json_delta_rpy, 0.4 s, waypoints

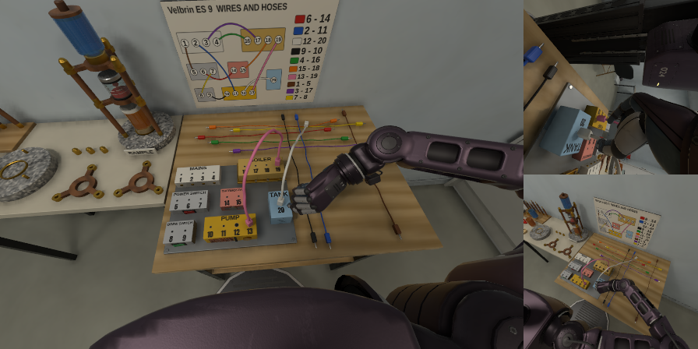R 304 -99 122, 36 62 -70, -87 50 0, 17, tips 13 18 104, 13 60 105, 5 36 62, -8 34 56, -18 33 50. Base. Head -5 57. Camera 119 -9 518, 54 -4 -84, -8 -100 0

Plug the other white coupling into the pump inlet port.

{"arm": {"position": {"x": -6.2, "y": -15.7, "z": 59.7}, "rotation": {"roll": -23.5, "pitch": 13.2, "yaw": -3.3}, "grip": 0.22, "thumb": {"thumb_x": 0.1, "thumb_y": -0.3, "thumb_z": 0.0}, "index": {"index_x": -0.1, "index_y": 0.4, "index_z": -0.3}, "middle": {"middle_x": -0.4, "middle_y": 0.1, "middle_z": -0.3}, "ring": {"ring_x": 0.0, "ring_y": 0.1, "ring_z": 0.2}, "little": {"little_x": 0.2, "little_y": 0.0, "little_z": 0.0}}, "base": {"forward": -0.2, "left": 0.2, "turn_left": 0.0}, "head": {"pan": -0.1, "tilt": 0.0}}
